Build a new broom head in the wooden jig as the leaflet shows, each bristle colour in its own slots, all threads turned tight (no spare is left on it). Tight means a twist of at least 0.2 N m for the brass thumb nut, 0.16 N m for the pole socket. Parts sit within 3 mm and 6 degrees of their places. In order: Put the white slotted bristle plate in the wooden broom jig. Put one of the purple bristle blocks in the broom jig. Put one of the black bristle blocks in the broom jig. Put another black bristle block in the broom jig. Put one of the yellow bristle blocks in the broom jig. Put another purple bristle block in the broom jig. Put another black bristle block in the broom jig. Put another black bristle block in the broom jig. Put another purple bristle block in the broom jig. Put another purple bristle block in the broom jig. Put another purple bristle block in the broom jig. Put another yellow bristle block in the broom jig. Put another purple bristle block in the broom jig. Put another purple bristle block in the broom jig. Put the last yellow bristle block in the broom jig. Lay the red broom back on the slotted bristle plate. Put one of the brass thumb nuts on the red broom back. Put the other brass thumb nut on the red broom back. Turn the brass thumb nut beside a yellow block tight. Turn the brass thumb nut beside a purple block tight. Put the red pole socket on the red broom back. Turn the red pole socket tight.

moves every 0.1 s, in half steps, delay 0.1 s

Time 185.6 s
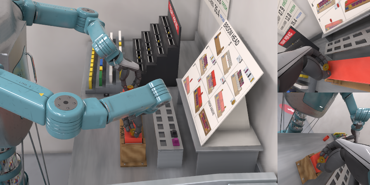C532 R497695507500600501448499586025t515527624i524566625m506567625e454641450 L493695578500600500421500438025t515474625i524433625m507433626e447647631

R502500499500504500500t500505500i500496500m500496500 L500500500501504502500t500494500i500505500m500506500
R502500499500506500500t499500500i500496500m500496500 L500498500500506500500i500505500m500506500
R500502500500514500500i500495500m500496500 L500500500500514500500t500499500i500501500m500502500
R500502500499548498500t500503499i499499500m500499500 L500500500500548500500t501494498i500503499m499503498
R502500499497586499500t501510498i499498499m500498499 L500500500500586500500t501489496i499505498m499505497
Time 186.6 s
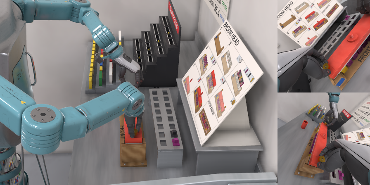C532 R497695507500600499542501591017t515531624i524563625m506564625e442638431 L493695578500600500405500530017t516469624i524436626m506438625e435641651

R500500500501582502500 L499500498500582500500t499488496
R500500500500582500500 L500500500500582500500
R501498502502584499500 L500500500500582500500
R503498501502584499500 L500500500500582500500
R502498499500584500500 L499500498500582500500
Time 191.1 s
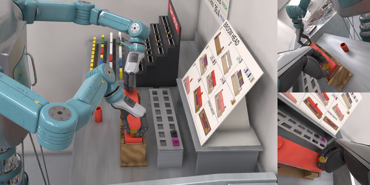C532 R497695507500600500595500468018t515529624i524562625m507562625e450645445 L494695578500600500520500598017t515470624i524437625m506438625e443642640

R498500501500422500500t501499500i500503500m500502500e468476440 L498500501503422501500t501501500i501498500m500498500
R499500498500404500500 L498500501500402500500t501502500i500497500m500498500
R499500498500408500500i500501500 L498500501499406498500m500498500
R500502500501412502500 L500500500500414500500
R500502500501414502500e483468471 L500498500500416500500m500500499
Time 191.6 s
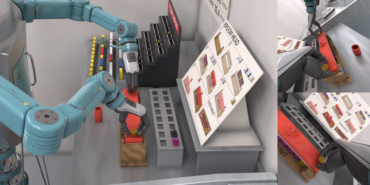C532 R497695507500600499595500532023t516527624i524565625m507565625e442640432 L493695578499600501456499590024t515473625i525433625m506434625e435640652

R499500498501416502500 L499498498499416498500
R499498498500418500500t500501500 L499498498499416498500
R500498500502418499500 L502500499499418498500m500500501
R503500501502418499500 L503498501499418498500
R501500502500414500500e521528532 L502500499499412498500
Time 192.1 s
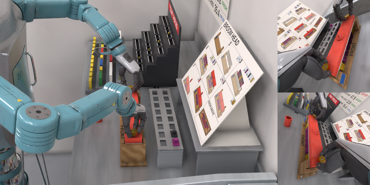C532 R497695506500600499553501585022t516528624i524565625m507565625e442636430 L493695578499600501409499542025t515473625i524433625m506433625e435641652

R498500501500404500500 L502500499499404498500
R498500501501396502500 L501500497500398500500
R500500500500390500500 L500500500500392500500i499500500
R498500501502408499500 L500500500500408500500e536518425
R499498503500450500500 L497500499503450501500
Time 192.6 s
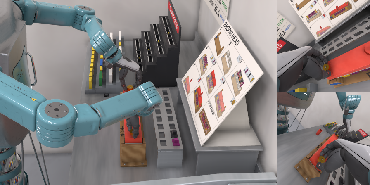C532 R497695507500600500460500592022t516528624i524565625m507565625e453642449 L493695578500600499414500449025t515473625i524433625m506434626e445649633

hold
L500500500
Rt499501499
Rt499499500i500496500m500495500 L502500499500502500500t500494500i500505500m500506500
R499500498500504500500 L502500499500504500500
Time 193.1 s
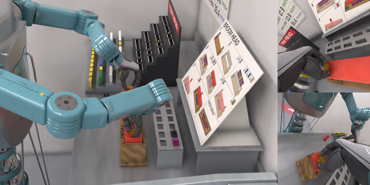C532 R497695507500600500448500586022t516528624i524565625m507565625e454641451 L493695578500600500422500438025t515473625i524433625m506434626e446649630

R499500498500506500500t499498501i500496500m500495500 L501500502500506500500t500499500i500505500m500506500
R501502497500506500500t500502500i499500500m500499499 L501500502500506500500i500503500m500501499
R501502497500524500500t501507499i499498499m500497498 L500500500498524501500t501492498i500502499m500503498
R501502497499564498500t501512497i499496498m499495497 L500502500498564501500t501486496i499504498m500504497
R501500497499596498500t501512497i499494498m499494497 L500500500500594500500t501482495i499506498m500506498
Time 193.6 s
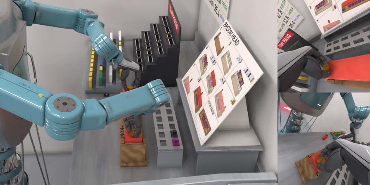C532 R497695507500600500456500590020t515528624i524563625m507563626e453642448 L494695578500600500416500446020t515473625i524437626m506438625e445648633

R499500498500604500500t501511497i499493498m499492497 L499500498500604500500t500485496e456474578
R500500500503600501500 L499500498500600500500
R500500500502592499500 L500500500497592499500m500507497
R499500498502586499500m500494498 L499500498498586501500i499508497
R499500498500582500500t502511497 L499500498498582501500e488468523
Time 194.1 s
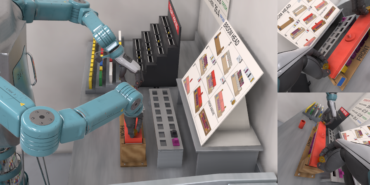C532 R497695507500600499547501588017t515530624i524563625m506561625e441639430 L494695578500600500407500536017t515469624i524436626m507438625e434642652

R499500498500582500500 L499500498500582500500
R500500500502582499500 L500500500500582500500
R500500500502584499500 L500500500500582500500
R500500500502586499500 L500500500500584500500
R500500500500588500500 L498500501498588501500
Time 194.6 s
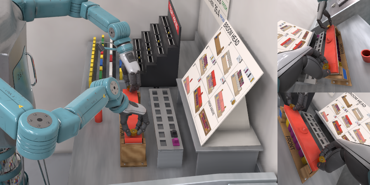C532 R497695507500600500595500533017t515530624i524563625m506561625e443643433 L494695578500600501456499590017t515470624i524437625m507438625e436639650

R500500500500598500500 L498500501498598501500
R500500500500594500500t501507499i499496499m500496499e539520570 L497500499499594498500t500491498i499505499m499504499
R500500500499560498500t500502500i500499500m500499500 L497500499499560498500t500498500i500501500m500501500
R500500500497510499500t500499500i500501500m500501500 L497498499500512500500t500501500i500499500m500499500
R500500500498450501500i500502500m500502500 L500500500503452501500t500501500i500498500e478490537
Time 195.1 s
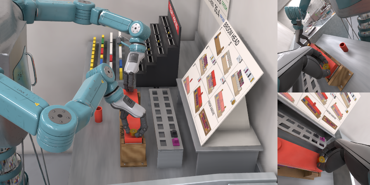C532 R497695507500600500594500466018t514528624i524562625m506561625e449647445 L494695578500600499521501598018t515470625i524436625m506438625e443642640

R500500500501410502500t501499500i500503500m500502500 L500502500503410501500t500501500i500498500m500498500
R499500498500404500500i500502500 L498500501500402500500t501502500i500497500m500498500
R499500498500410500500e466474448 L498498501499410498500i500498500
R500500500501414502500t500500499 L500500500499416498500i500501500m500499499
R500500500503416501500t500501500e485468474 L499498498499416498500m500500499
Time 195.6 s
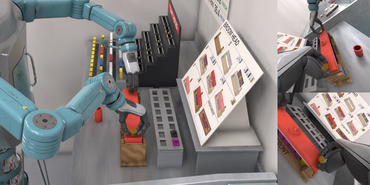C532 R497695507500600499592501538023t515527624i524565625m506564626e441641431 L494695579499600501451498587025t515473625i524433625m507434626e435637652

R500500500503416501500m500501500 L499498498497416499500i500501500m500499500e493508504
R502498499500416500500 L502498499499416498500
R502500499500416500500m500501499 L502500499499416498500i500499500
R500500500502416499500 L502498499499414498500
R500500500502410499500 L502500499500408500500
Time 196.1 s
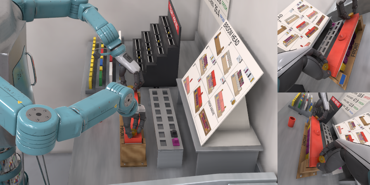C532 R497695506500600499547501588022t515527624i524566625m506565625e442637431 L493695578500600500407499536025t515473625i524434625m507433625e435640651

R499500503500402500500 L502500499500404500500e543518439
R499500503500396500500 L502500499500398500500
R498500501500394500500t500502500i500498500m500500501 L500500500502394499500t500497500i500502500m500502500
R500498500500426500500t500505500i500496500m500496501 L498500501502426499500t500493500i500505500m500505500
R500498500i500496500 Lt500498499m500505500
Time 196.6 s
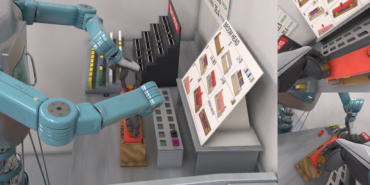C532 R497695507500600501455499589022t516528624i524566625m506565625e453642449 L494695578500600500417500444023t515473625i524434625m507434625e446647632

R500498500499498498500t499500500i499500500m500495500 L500500500501498502500t500499499i500505500m500505500
R500500500499508498500t500504499i499498499m500498499 L499500498501508502500t500495499i499502500m500501500
R502502499500540500500t500509498i499496499m500497498e482494462 L502500499500540500500t501489498i499503499m499502499e487482533
R502502499498580501500t501512497i499495499m500497498 L500502500500580500500t501483496i499504498m499504498
R499500498500602500500 L498500501500602500500t501483495i499507497m499506497
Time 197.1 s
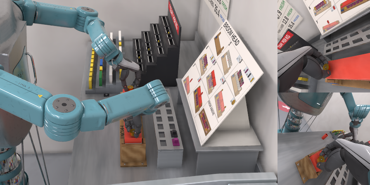C532 R497695507500600500468500595018t515530624i524565625m506562625e450640443 L494695578500600500410500457018t515471625i524437626m506438626e444644638

R497500499502604499500t502511497i499494498m500496498 L498500501498604501500m500506497
R498500501502596499500t502512496m500495497e463476445 L500500500498598501500t500486496i499509497e462474560
R498500501500588500500i499493498m500495498 L500500500500590500500
R498500501501584502500t503512496e483492480 L499500498498584501500e480470528
R498500501503580501500 L499500498498580501500
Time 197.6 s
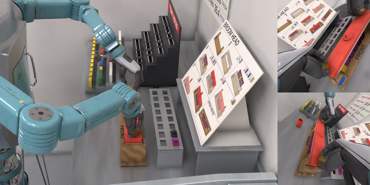C532 R497696506500600499552501585017t514531624i524564625m506562625e441637430 L493695578500600501409499542017t515469624i524436625m506438625e435638652

R501500502502580499500 L500500500500578500500
R501500502502580499500 L500500500500578500500
R502498503500582500500 L500500500500580500500
R501498502500582500500 L502500499498582501500
R503500501500588500500 L501500497497588499500e527536460
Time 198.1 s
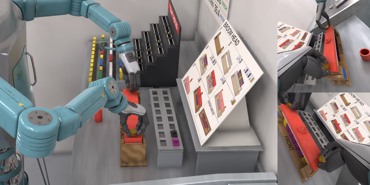C532 R497695507500600500593500536017t514531624i524564625m506562625e442640432 L494695579500600501453499588017t515469625i525436625m506438625e436636652

R503500501500600500500e544520569 L499500498499600498500
R501498502500590500500t502507498i500497499m500497499 L496500498500590500500t501492498i499504499m500503499
R500498500498552501500t500501500i500499500m500499500 L498500497498552501500t500499500i500501500m500501500
R500500500498504501500t500499500i500501500m500501500 L496500498500502500500t500501500i500499500m500499500
R500500500498454501500t501499500i500502500m500502500 L497500499503452501500t499501500i500498500m500498500
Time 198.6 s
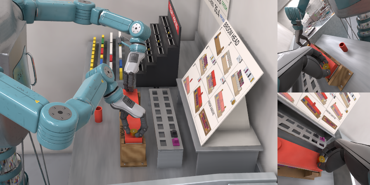C532 R497695507500600501594500467018t513529624i524564625m506562625e450645444 L494695578500600499522501598019t516471625i525436625m506438625e443642640

R500500500498422501500t501499500i500503500m500503500 L498500501503422501500t500501500i500497500m500497500
R499500498498410501500t501498500i500503500m500503500e466472439 L498500501500412500500t501501500i500497500m500497500
R499500498500410500500t500497500i500503500m500504500 L498500501500412500500t501504499i500496500m500495500
R500500500501412502500 L497500499498412501500i500498500e471506529
R502500499501414502500t500501500i500499500m500501500 L499500498498412501500t500500499i499501500m500499500e478530513
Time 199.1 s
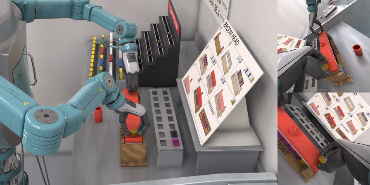C532 R497695507500600499593500537026t514526624i524568625m506567625e442639431 L494695579500600501453499588027t515474625i525432625m506433625e434640652

R502500499501416502500t501501500 L500500500500414500500m500501500
R502500499502422499500m500499500e500484496 L503500501499420498500t500498500m500502500
R503498501502448499500 L504498500499448498500
L503500501499478498500
R498500501500496500500
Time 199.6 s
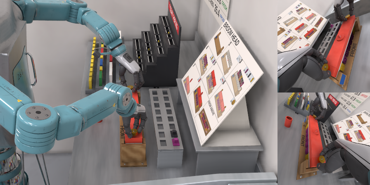C532 R497695507500600500556500583024t515527624i524567625m506567625e441636430 L494695578500600500411500546025t515473624i524434625m506433625e433645652

hold
Rt500501500i500498500m500498500 Lt500499500i500501500m500502500
Rt500504500i500495500m500495500 L499500498501502502500t500496500i500504500m500505500
R498500501500502500500 L497498499
R498500501500504500500t500504500i500495500m500498500 L498498501500504500500t500496500i500504500m500505500
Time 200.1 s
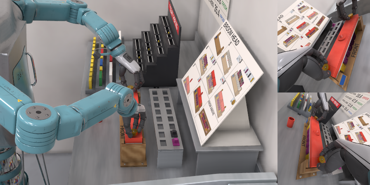C532 R497695507500600500555500584021t515528624i524564625m506565626e441636430 L493695578500600500410500544021t515472624i524436625m506436625e433645652

R499500498500506500500t501507498i499497499m500497498 Lt499500500i501500500m500501500
Rt502517494i498493497m500492496 L500500500500504500500t501492498i499504499m500505498
R500502500500506500500t503525490i498489495m499487494 L500500500500506500500t502482494i498508497m500510495
R500500500498528501500i498488496 L500500500500528500500t502475491i498512496m499513494
R500500500498554501500t503523492 L498500501500554500500
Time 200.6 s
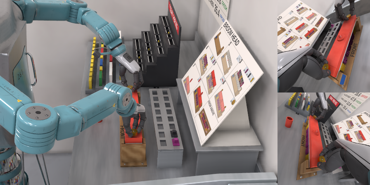C532 R497695507500600500558500581017t515531624i524563625m506564625e441636430 L493695578500600500412500548018t516470624i524437625m506437625e433645652

R500500500500568500500m500487495 L500498500500568500500t501482494i499509497m499510496
R500500500502570499500i498488496 L500498500500570500500
R500500500502572499500e517508520 L500498500500572500500t501481494i498510497m500511496
R500500500500572500500 L500498500500572500500t501478492i498511496m500512495
R500500500500572500500 L499498498500572500500t501477491i498512496m500513494
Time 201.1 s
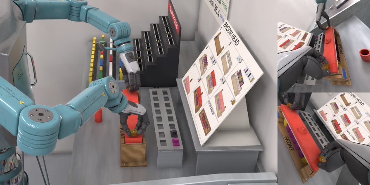C532 R497695507500600500595500531016t515532624i524562625m506564625e444638433 L493695578500600500458500591016t516469624i524438625m505437625e435643650

R500500500500572500500 L499498498500572500500t500479492i498511496m500512495
R502500499500572500500 L499498498500572500500t499484495i498508497m500509496
R502498499500568500500t504519494i498492497m500490496 L499498498500570500500t499488496i499507498m500507497
R501498497500548500500t503507498i499497499m500496498 L500498500499548498500t500495499i500502500m500503499
Rt502500500i500501500m500501500 Lt499500500i501499500m500499500
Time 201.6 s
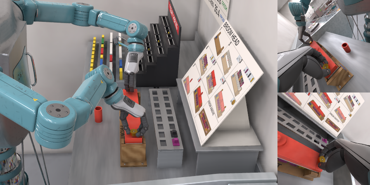C532 R497695507500600501597500474015t511532623i525561625m506563625e450642443 L493695578499600500514500599016t517469624i523438625m505437625e442645641

R499500498498474501500t503499500i500502500m500501500e491488482 L498500501502472499500t499501500i500498500
R499500498498434501500t503498500i500503500m500502500 L498500501503434501500t499501500i500498500m500498500
R499500498500432500500t502498500i500503500m500503500 L497500499500434500500t499502500i500497500m500498500
R499500498502452499500t500497500i500504500m500504500 L500500500497454499500t499503499i500497500m500497499e477492532
R500500500502464499500 L500500500498466501500i500497500
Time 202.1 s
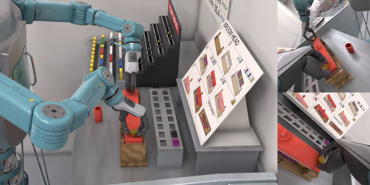C532 R497695507500600500600500498022t513528624i525564625m506566625e447641438 L493695578500600500489500599022t517471624i524435625m505434626e438644646

R500498500500468500500m500501500 L500500500500470500500t500502500m500498500
R498500501500470500500t501499500i499501500 L500500500500470500500t499501500
R500500500500466500500i499501500 L501500502500466500500i500499500m501499500
R500502500501448502500t502499500e487480478 L500500500500448500500t499501500
R500500500501426502500t502500501m500499500 L500502500502428499500t499500501i500501500m501502500e483510515
